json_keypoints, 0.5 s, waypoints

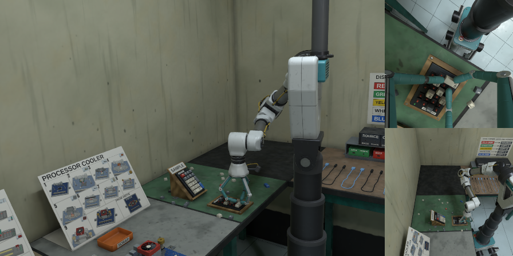R 290 -90 12, 0 0 -100, 17 98 0, 23, tips 0 -18 168, 16 9 168, -16 9 168. Base. Camera -155 1266 724, 42 -88 -24, -91 -42 -6
{"arm": {"points": [290.2, -89.8, 132.1, 286.4, -111.3, 12.2, 293.9, -68.7, 12.1], "thumb": [0.0, -18.2, 167.8], "index": [15.6, 9.1, 167.7], "middle": [-15.5, 8.8, 167.9]}, "base": [0.0, 0.0, 0.000]}

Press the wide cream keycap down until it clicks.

{"arm": {"points": [292.2, -84.6, 132.1, 289.2, -101.0, 12.1, 295.0, -68.5, 12.1], "thumb": [0.0, -13.2, 167.8], "index": [11.6, 6.1, 167.7], "middle": [-10.5, 5.8, 167.9]}, "base": [-0.1, 0.5, 0.000]}
